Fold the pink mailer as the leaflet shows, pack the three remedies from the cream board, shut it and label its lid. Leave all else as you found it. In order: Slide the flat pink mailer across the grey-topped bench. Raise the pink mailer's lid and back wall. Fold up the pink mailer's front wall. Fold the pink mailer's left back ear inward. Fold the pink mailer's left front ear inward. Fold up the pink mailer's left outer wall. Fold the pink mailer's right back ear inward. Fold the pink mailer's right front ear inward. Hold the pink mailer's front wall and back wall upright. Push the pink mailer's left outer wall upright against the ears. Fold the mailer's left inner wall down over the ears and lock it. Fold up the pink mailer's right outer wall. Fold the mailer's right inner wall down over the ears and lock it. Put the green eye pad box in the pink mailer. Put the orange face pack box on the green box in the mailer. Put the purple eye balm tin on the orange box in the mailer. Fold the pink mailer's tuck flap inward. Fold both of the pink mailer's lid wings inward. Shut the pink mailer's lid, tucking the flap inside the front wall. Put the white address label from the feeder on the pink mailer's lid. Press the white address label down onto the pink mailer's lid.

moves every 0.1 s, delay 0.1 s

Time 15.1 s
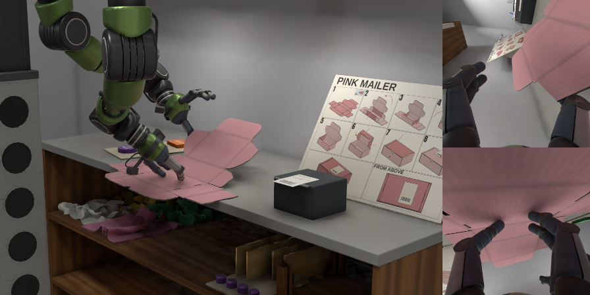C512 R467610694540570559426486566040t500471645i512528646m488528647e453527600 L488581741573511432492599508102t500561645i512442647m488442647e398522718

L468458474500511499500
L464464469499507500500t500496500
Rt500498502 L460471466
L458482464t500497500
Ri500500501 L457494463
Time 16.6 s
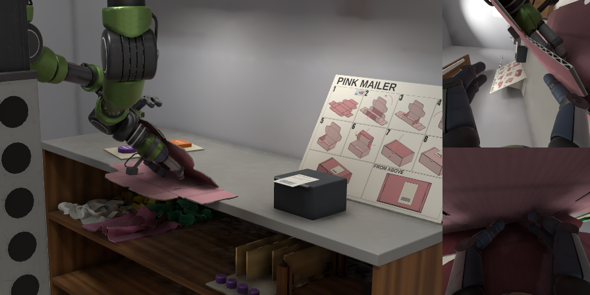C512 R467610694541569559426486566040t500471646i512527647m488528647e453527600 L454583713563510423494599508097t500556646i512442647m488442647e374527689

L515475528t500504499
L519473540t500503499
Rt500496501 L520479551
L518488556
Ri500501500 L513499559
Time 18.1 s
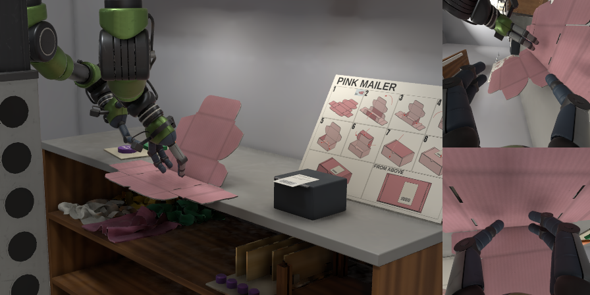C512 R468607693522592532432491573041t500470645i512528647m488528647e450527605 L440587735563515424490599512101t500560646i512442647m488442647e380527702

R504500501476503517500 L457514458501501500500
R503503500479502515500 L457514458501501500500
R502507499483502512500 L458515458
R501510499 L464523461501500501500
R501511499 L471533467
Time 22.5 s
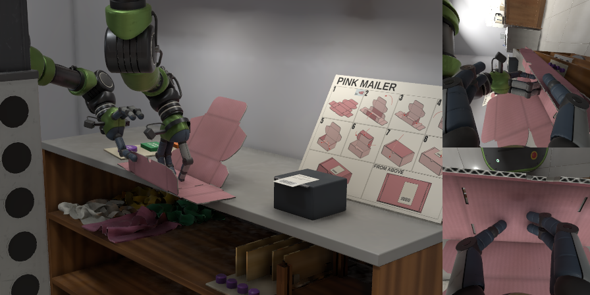C512 R469611694501600500436500577033t500475644i512525646m488525646e451526627 L441589703557517419489598514096t500555646i512442647m488442647e368526680

L461516513503500501500
L467517514t500503499
L476513511t500503499
L486508507501501501500
hold
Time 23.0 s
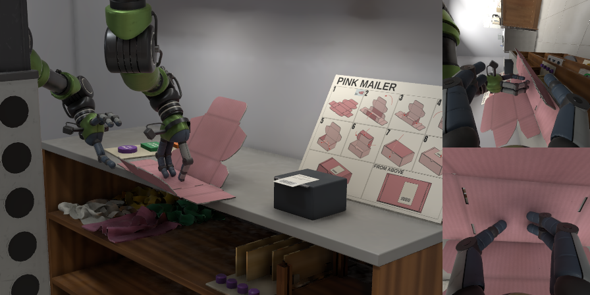C512 R469611694501600500436500577033t500475644i512525646m488525646e451526626 L426595708557520420489598516099t500558646i512442647m488442647e371526677

hold
hold
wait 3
L499500498
hold
hold
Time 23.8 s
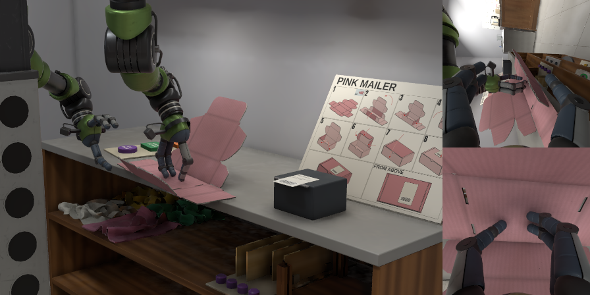C512 R469611694501600500436500577033t500475644i512525646m488525646e451526626 L425596708556520420488598517100t500559645i512442647m488442647e372526678

hold
hold
R499507495498500502500 L506498495500502500500
R499508496497500502500 L514496491499504499500
R499510496495500503500 L524493486498506499500
R499511496495500503500 L530490484498506498500
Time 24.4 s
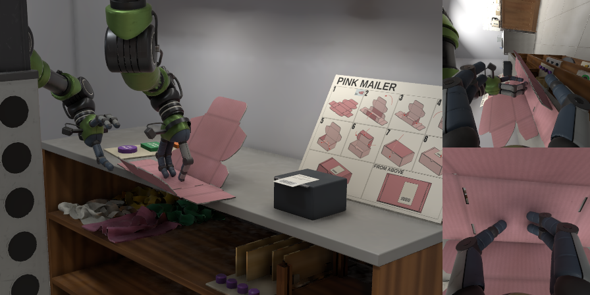C512 R469611694499600499436501577033t500475644i512525645m488525645e451526627 L427595707554520418489598517100t500559645i512442647m488442647e371526678

L533486485498505498500
L535484489498502498500
R499511494498500501500 L535485499497501498500
L535488509496500497500
L531494515495500497500
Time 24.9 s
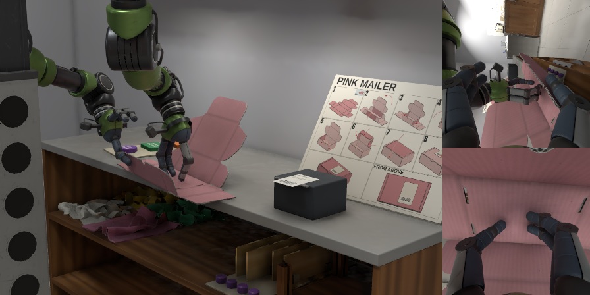C512 R469611695498600496436502577033t500474644i512524645m488525644e451525630 L441589703550515415492599513101t500560645i512442647m488442647e370527684

L527498516
L518500511497500498500
R499511494 L509500506t500498501
L495498499502500499500t500498501
L480498495504500500500
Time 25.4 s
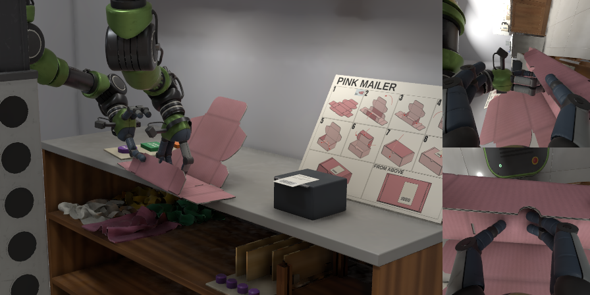C512 R469611695498600496436502577034t500474644i512524645m488525644e451525630 L447589707550511414494599509100t500559646i512442647m488442647e374527691

L463503497505500502500
L451510504505500502500
R499509494501500500500 L448516516505500502500
R499508494502500499500 L451517526505500502500t500501499
R498507494503500499500 L464512532505500503500t500501499
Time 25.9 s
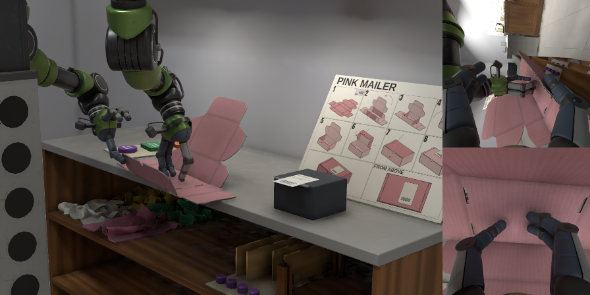C512 R469611694498600496436502577033t500475644i512525645m488525645e451526630 L432592709550517415492599515099t500558646i512442647m488442647e372527684

R498506494504500499500 L476505533506501504500
R498506494503500499500 L488501524t500501500
hold
L498499504
hold
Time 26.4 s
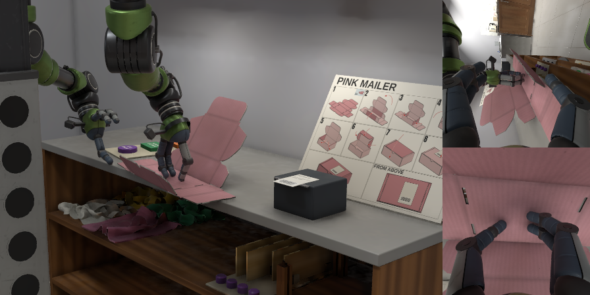C512 R469611694500600501436500577034t500475644i512525646m488526646e451526626 L424594719549524416488597520100t500559645i512442647m488442647e375527688

hold
hold
L510499503505499503500
L523498507510497506500
L540496513516496510500
L552495517520495513500
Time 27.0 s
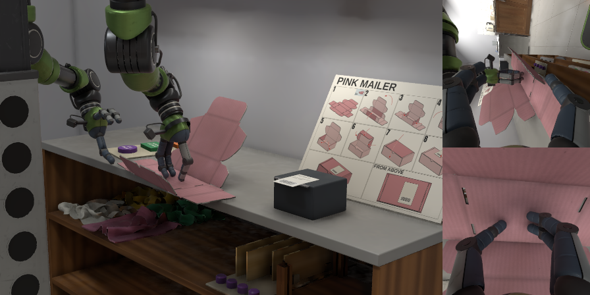C512 R469611694501600500436500577034t500475644i512525646m488526646e451526626 L427594721549528418485596524100t500559646i512442647m488442647e374527688

L559494521522494514500
L562495523521494513500
L562498526516495509500
L559503528510497506500
R499505495 L549511525
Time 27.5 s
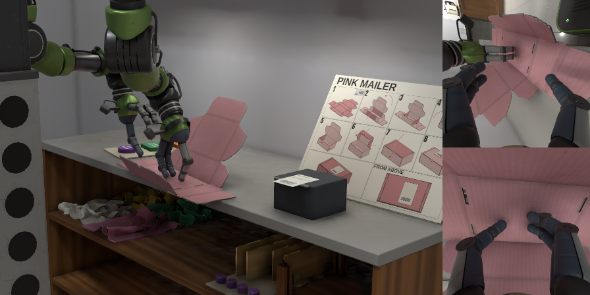C512 R469611694501600501436500577034t500475644i512525646m488526646e451526626 L449593729546558433467582547100t500559646i512442647m488442647e376527693

R499504495 L536517519
R499503495 L520518511
R498502496 L509515504
L502511500
L499507499
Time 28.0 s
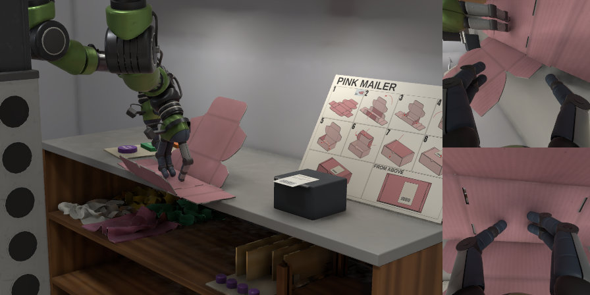C512 R469611694500600500436500577034t500475644i512526646m488526646e451526626 L463599737546561435464579550100t500559646i512442647m488442647e387526704

L495504496501500500500
L490502494501499500500
R500502497 L481501490500494500500
L475501489500488500500
L474501489500486500500
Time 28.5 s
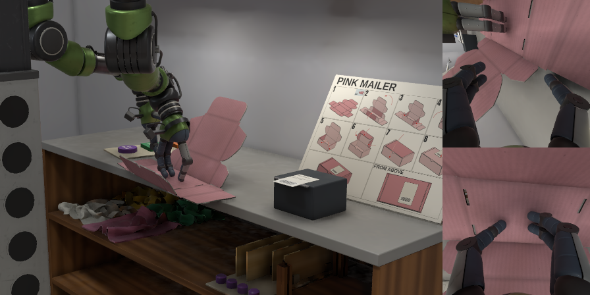C512 R469611694500600500436500577035t500475645i512526646m488527646e451526626 L461601736547562437464579550098t500557646i512442647m488442647e385527702

L479500491500488500500t500503499
R500504498 L490496496t500504499
L499491501
R501506499 L506488505
R501507499 L508487507500499500500
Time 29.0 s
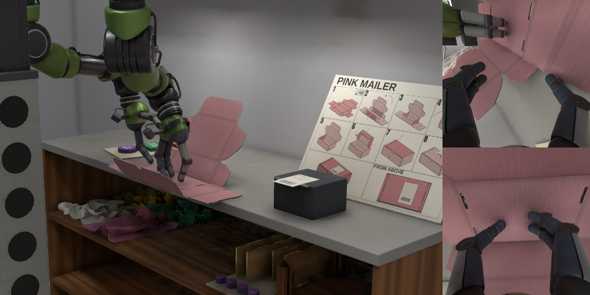C512 R468611693500600500436500577036t500474645i512527646m488527646e451526626 L455600734555562444457579545101t500560645i512442647m488442647e377527695

L506490505t500499500
hold
hold
hold
hold
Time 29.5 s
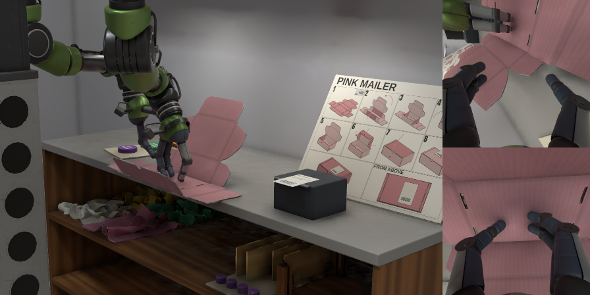C512 R468611693500600500436500577036t500473645i512526646m488527646e451526626 L456596736556562444457579544101t500560645i512442647m488442647e378527696

hold
hold
L501500500
L502500500
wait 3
R501508499499500499500 L498503502499502496500t500494500i500504500m500504500
R500509499498500498500 L495506503499503491500t500487500i500512500m500512500
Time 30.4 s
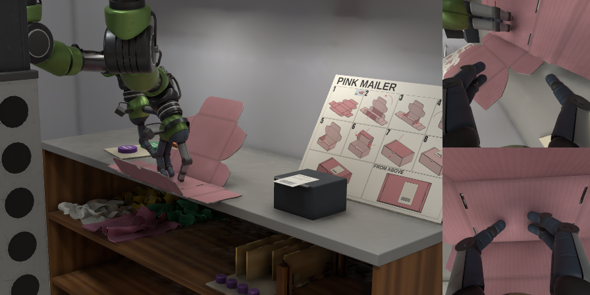C512 R468611693500600500436500577036t500473645i512526646m488527646e451526626 L457596736556562444457579544101t500560645i512442647m488442647e379527696

R500509499498500497500 L493507505498505486500t500487500i500512500m500512500
L493507505498507482500t500487500i500512500m500512500
R501509498499500499500 L494506505498508479500t500487500i500512500m500512500
L495506505498508478500t500498500i500501500m500501500
L496506504498507478500t500493500i500506500m500506500
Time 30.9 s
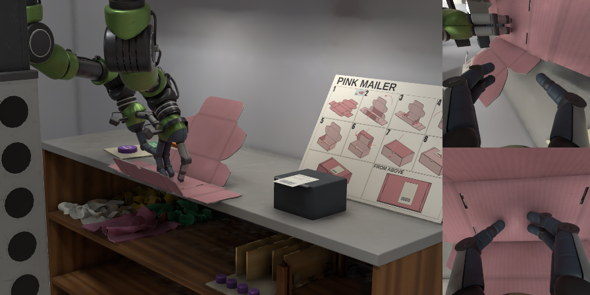C512 R468611694502600498436503577036t500472645i512525645m488526645e451526628 L455599738562547437479587544065t500541645i512458647m488458647e379527697

L497507505498507478500t500497500
L498507505498507478500t500496500i500505500m500505500
L501506504498507478500i500501500m500501500
L511505501499506483500t500489498i500508499m500508499
L520504497499504489500t500499500i500502500m500503500
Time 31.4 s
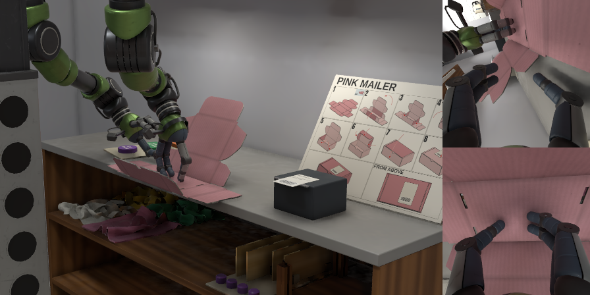C512 R468611694502600498436503577036t500472645i512525645m488526645e451526628 L454601739566524429512590541058t500537645i512462647m488462647e382527704

L523502490500502495500t500494499i500506499m500506499
L518501483t500505501i500499500m500499500
L505498477
L494495473
L485495471
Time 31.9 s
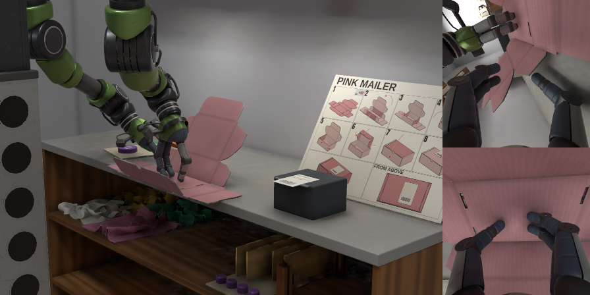C512 R468611694502600498436503577036t500472645i512525645m488526645e451526628 L460601734566519427519589541053t500536645i512466646m488466646e384526707

L483496469
L487497467
L494497465
L504497465
L513498467
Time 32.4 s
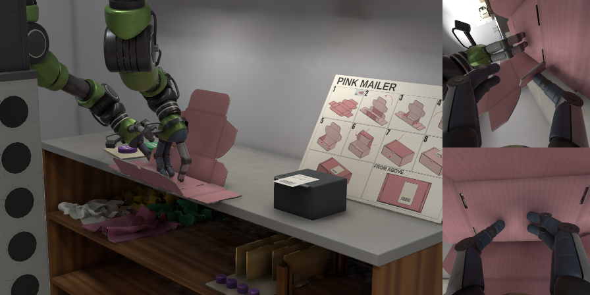C512 R468611694502600498436503577036t500472645i512525645m488526645e451526628 L455599722566520428519589541055t500537645i512465646m488465646e377527693

L522500473t500499500
L528502480
L526503488t500499501
L518503495
L503501499
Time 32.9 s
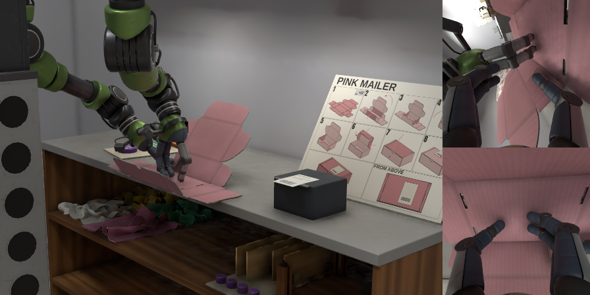C512 R468611694502600498436503577036t500472645i512525645m488526645e451526628 L463600713566519427519589541054t500536646i512465646m488465646e374527691

L490498503i500500501
L475497515i500501501
L464496529t500501500
L456497534497500504500
L452498530493500508500
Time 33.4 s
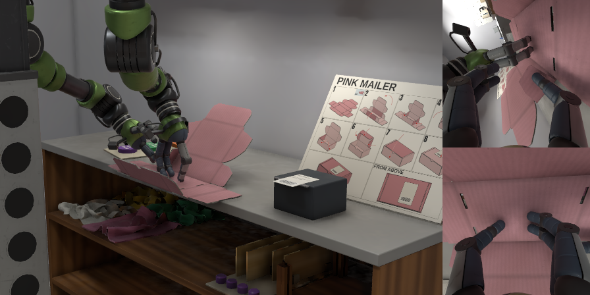C512 R468611694502600498436503577036t500472645i512526645m488526645e451526628 L455599718566519428519589541054t500536646i512464647m488465646e374527690

L452499517489500513500
L455500505487500517500
L457500497486501519500
L457501492486501519500
L455502483488501516500
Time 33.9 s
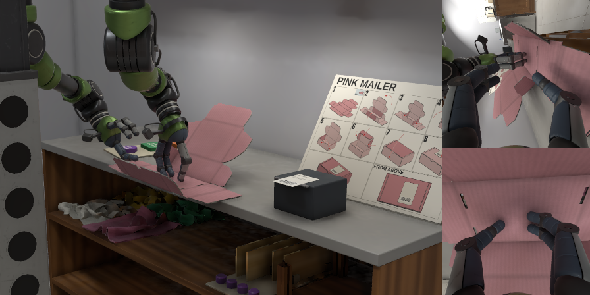C512 R468611694502600498436503577036t500472645i512525645m488526645e451526628 L437599723563521425501596527054t500536646i512465647m488465646e375527690

L454505474490501512500
L465507466
L480509464497501504500
L497507467
L509502475
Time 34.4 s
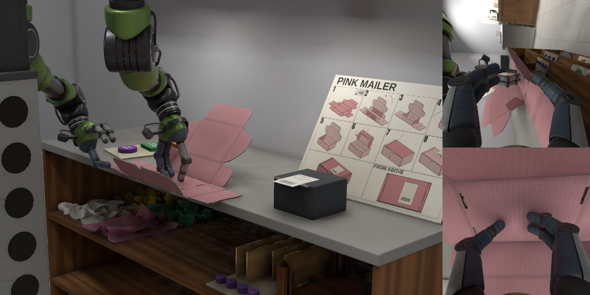C512 R468611694502600498436503577036t500472645i512525645m488526645e451526628 L422601712560521422488598517054t500536646i512465647m488465646e374527683

L519496488
L526492498
L531493506
L534495508
L534497504
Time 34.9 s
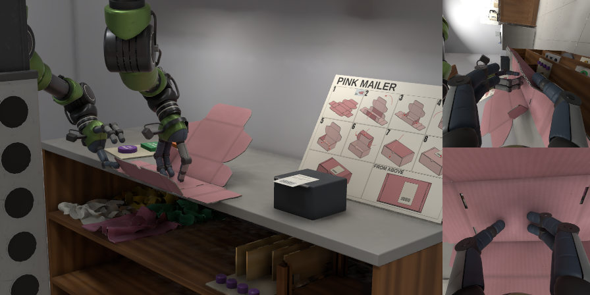C512 R468611694502600498436503577036t500472645i512525645m488526645e451526628 L431599709559521422487598517054t500536646i512465647m488465646e371526680

L535497497
L533497488t500500499
L528498480
L520500473t500500499
L511502469
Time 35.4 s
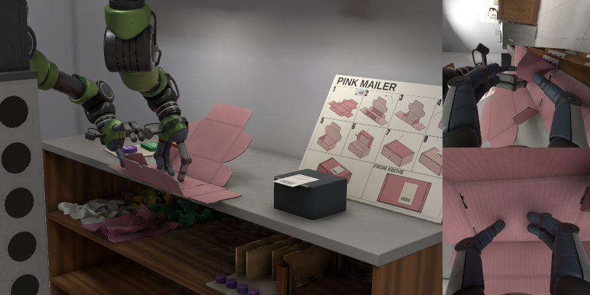C512 R468611694502600498436503577036t500472645i512525645m488526645e451526628 L444598705559521422487598517054t500536645i512465647m488465646e370527684

L504503473
L501502481
L501501495
L502499508t500501501
L497497523
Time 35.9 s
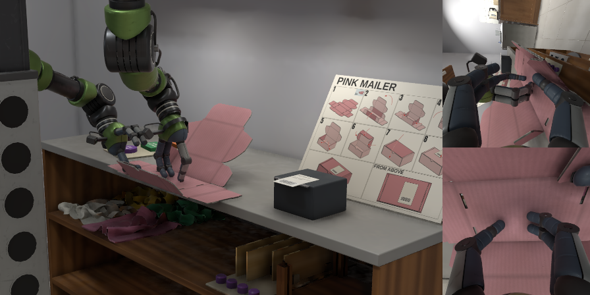C512 R468611694502600498436503577036t500472645i512525645m488526645e451526628 L445599698559521422487598517054t500536645i512465647m488465646e367526682

L489496533
L482496537
L477497534500498500500
L469497526499492499500
L461500514498485498500t500499500
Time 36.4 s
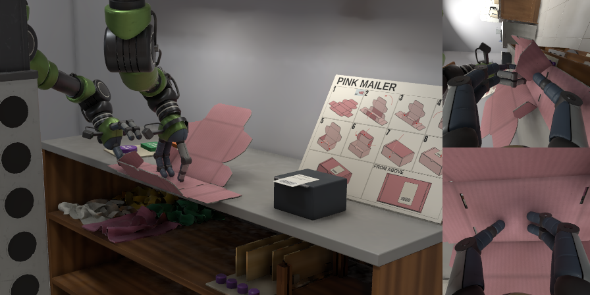C512 R468611694502600498436503577036t500472645i512525645m488526645e451526628 L439598711560521423487598517055t500537646i512465647m488465646e371527685

L461515502497484498500
L468532494498488498500
L481541492
L492539496
L498526498
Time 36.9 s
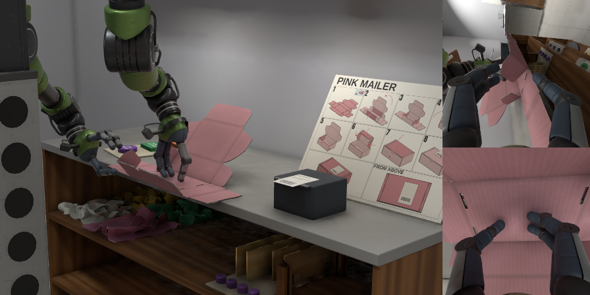C512 R468611694502600498436503577036t500472645i512526645m488526645e451526628 L427606712573517433488599512055t500537646i512465647m488465646e374526680

L500514500
hold
hold
hold
hold
L509489503t500508500i500492500m500491501
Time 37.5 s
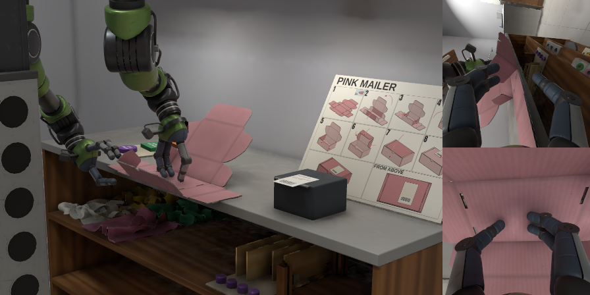C512 R468611694502600498436503577036t500472645i512525645m488526645e451526628 L426611712573517433488599512055t500537646i512465647m488465646e375527684

L517480506t500517500i500483500m500483501
L524477510t500524500i500476500m500476500
L525479512m500481499
L519478510t500511499m500488499
L513473507
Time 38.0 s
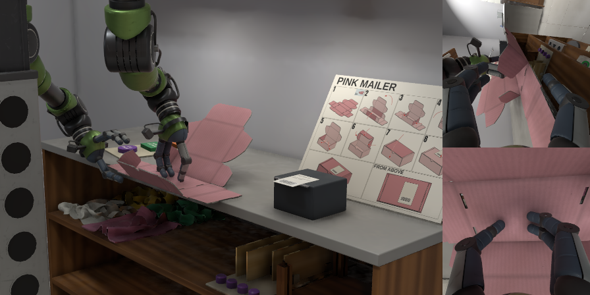C512 R468611694502600498436503577036t500472645i512525645m488526645e451526628 L432605714572518433487598512097t500558646i512444647m488444647e374527684

L512470504
L515470503t500501500i500499500
R500509496 L518473503497500496500
L520477503493500492500t500497501
L518483502489500487500t500494502
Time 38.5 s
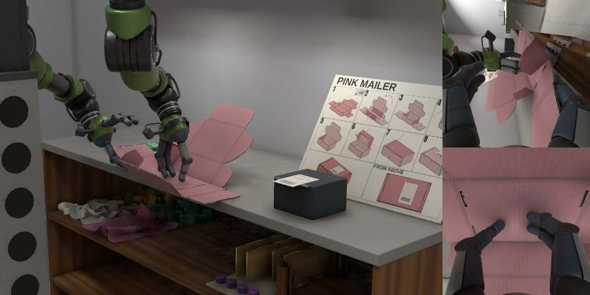C512 R469611694502600498437503577036t500472645i512525645m488525645e451526628 L438595716573517434487598511110t500567644i512440647m488439646e372526681

L516488501487500484500
L513493498486500483500t500493502
L512496495486500484500
L510498492490500489500t500495501
L508498491
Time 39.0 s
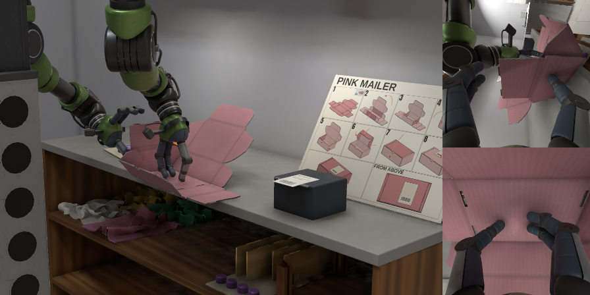C512 R469611694502600498437503577036t500472645i512525645m488525645e451526628 L444589717574492433506600494106t500563646i512439647m488439646e375527690

L506499492
L502499494500500500500
L493498498503500504500
L482497500508500509500t500498500
L469499497513500515500
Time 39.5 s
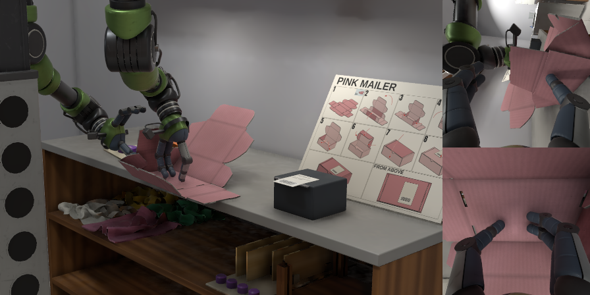C512 R469611694502600498437503577036t500472645i512525645m488525645e451526628 L445589715573486433510599491103t500560646i512439647m488439646e375527690

L459501491517500519500t500501499
L458499485516500518500
L463495483513500515500t500502500
L475494486508500510500t500502500
Lt500502500
